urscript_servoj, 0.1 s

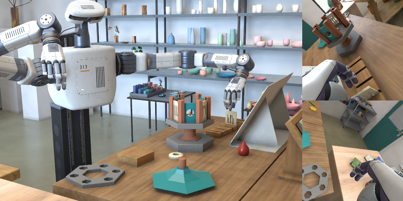R joints 126 69 -91 123 -97 100 -109, 452 -312 319, 0 0 -100, 93 -36 0, 67, tips 15 6 124, 24 88 125, 7 88 126, -10 41 66, -21 39 59. L joints 89 79 -89 66 127 -90 -91, 469 541 114, 0 0 -100, -21 98 0, 25, tips 15 -27 125, 24 -67 125, 6 -67 125, -10 -40 66, -21 -39 59. Torso joints 612. Base. Camera 1728 -913 547, -77 60 -21, 62 79 -2
servoj([2.2072, 1.2051, -1.5832, 2.1454, -1.6849, 1.7510, -1.9100]) # right
rq_move(76) # right
set_thumb([0.015, 0.006, 0.124]) # right
set_index([0.024, 0.088, 0.125]) # right
set_middle([0.007, 0.088, 0.126]) # right
set_ring([-0.010, 0.041, 0.066]) # right
set_little([-0.021, 0.039, 0.059]) # right
servoj([1.5453, 1.3790, -1.5497, 1.1530, 2.2125, -1.5758, -1.5912]) # left
rq_move(189) # left
set_thumb([0.015, -0.027, 0.125]) # left
set_index([0.024, -0.067, 0.125]) # left
set_middle([0.006, -0.067, 0.125]) # left
set_ring([-0.010, -0.040, 0.066]) # left
set_little([-0.021, -0.039, 0.059]) # left
set_torso([0.612])
set_base([0.000, 0.000, 0.0000])

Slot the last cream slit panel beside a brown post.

rq_move(75) # right
set_thumb([0.015, 0.005, 0.124]) # right
set_middle([0.006, 0.088, 0.125]) # right
servoj([1.5304, 1.3789, -1.5529, 1.1532, 2.2167, -1.5618, -1.6016]) # left
rq_move(205) # left
set_thumb([0.015, -0.033, 0.125]) # left
set_index([0.024, -0.063, 0.126]) # left
set_middle([0.006, -0.063, 0.126]) # left
set_ring([-0.010, -0.040, 0.065]) # left
